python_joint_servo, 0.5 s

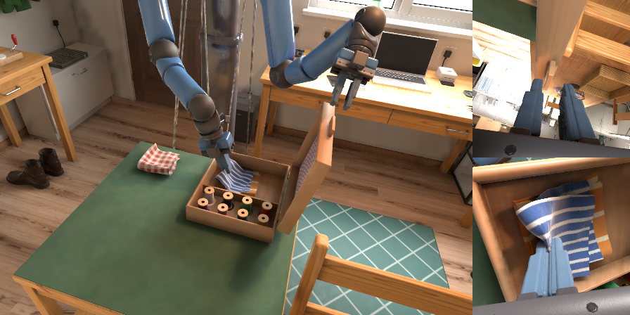R joints -45 21 68 18 -76 40, 401 188 832, -5 37 -93, -3 93 37, 4. L joints 60 11 128 47 -110 -26, 403 463 1132, 73 -12 -68, 0 99 -17, 22. Torso joints 740. Base. Camera 1122 377 1465, -77 -17 -62, -28 96 8
right.servo_j([-0.780, 0.362, 1.182, 0.306, -1.332, 0.700])
right.gripper.move(0.004)
left.servo_j([1.041, 0.189, 2.241, 0.822, -1.926, -0.455])
left.gripper.move(0.022)
torso.move(0.740)
base.move(0.000, 0.000, 0.000)

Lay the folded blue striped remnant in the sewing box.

right.servo_j([-0.772, 0.396, 1.135, 0.334, -1.364, 0.572])
right.gripper.move(0.005)
